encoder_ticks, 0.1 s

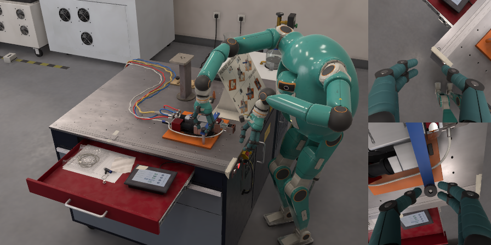R joints 107 16 -94 48 109 -76 -79, 568 40 906, 0 2 -100, -63 77 2, 31, tips 0 -25 145, 12 24 147, -12 23 146. L joints 64 80 -50 127 -111 80 -27, 456 273 944, 37 1 -93, 0 -100 -1, 47, tips 0 33 146, 12 -32 146, -12 -31 146. Torso joints 467. Base. Camera 1083 1636 2002, -22 -82 -54, -96 27 -3
3271,2233,973,2589,3284,1179,1152,31,0,-25,145,12,24,147,-12,23,146,2782,2958,1480,3491,784,2954,1746,47,0,33,146,12,-32,146,-12,-31,146,467,0,0,2048

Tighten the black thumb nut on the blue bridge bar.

3263,2231,995,2585,3264,1168,812,32,0,-24,145,12,24,147,-12,23,146,2782,2958,1480,3491,784,2954,1746,47,0,33,145,12,-31,146,-12,-31,146,467,0,0,2048
